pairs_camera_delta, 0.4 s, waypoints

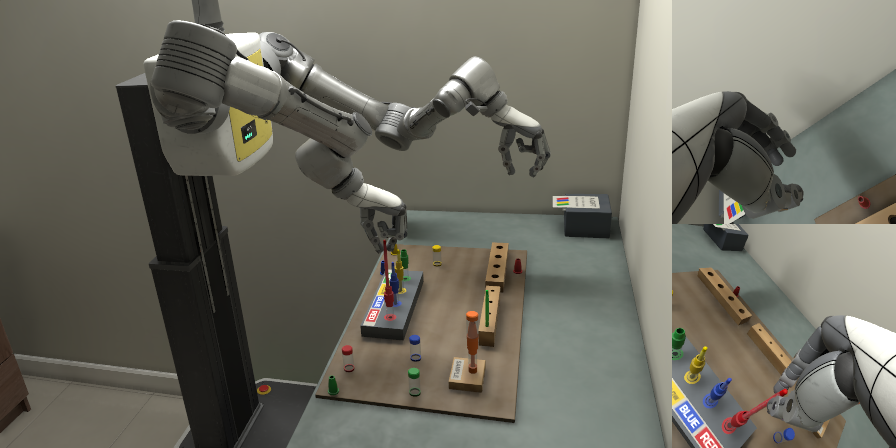R 99 42 1278, 10 90 42, 99 -12 2, 0, tips 17 38 134, 17 59 136, 7 47 79, -11 43 69. L 420 -124 1448, 10 90 42, -95 -3 30, 30, tips 15 -28 134, 26 -73 135, 7 -74 135, -11 -44 71. Camera 793, -10 -90 -42

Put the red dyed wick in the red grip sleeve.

R: position x=+4 y=+40 z=+19 thumb thumb_x=+0 thumb_y=+2 thumb_z=-1 index index_x=+0 index_y=-2 index_z=-1 middle middle_x=+0 middle_y=+0 middle_z=+0 ring ring_x=+0 ring_y=+0 ring_z=+0 | L: position x=+0 y=+0 z=+0 grip=-1 thumb thumb_x=+0 thumb_y=-1 thumb_z=+0 index index_x=+0 index_y=+1 index_z=+0 middle middle_x=+0 middle_y=+1 middle_z=+0 ring ring_x=+0 ring_y=+0 ring_z=-1
